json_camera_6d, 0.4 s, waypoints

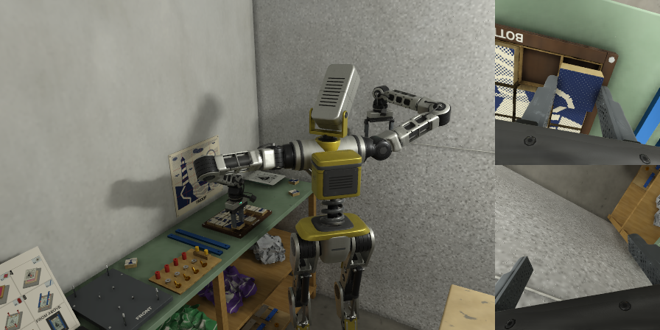R 643 -147 1879, 6 94 35, -99 9 -9, 110. L -44 268 1783, 6 94 35, -55 32 -77, 45. Base. Camera 920, -6 -94 -35
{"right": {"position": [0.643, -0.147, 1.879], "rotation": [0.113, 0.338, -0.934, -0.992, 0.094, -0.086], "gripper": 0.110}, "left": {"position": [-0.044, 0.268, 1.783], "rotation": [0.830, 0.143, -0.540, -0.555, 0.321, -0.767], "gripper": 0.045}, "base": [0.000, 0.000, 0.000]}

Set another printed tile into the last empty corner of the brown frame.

{"right": {"position": [0.643, -0.147, 1.879], "rotation": [0.113, 0.338, -0.934, -0.992, 0.094, -0.086], "gripper": 0.110}, "left": {"position": [-0.043, 0.276, 1.785], "rotation": [0.830, 0.153, -0.536, -0.555, 0.316, -0.770], "gripper": 0.035}, "base": [0.000, 0.000, 0.000]}
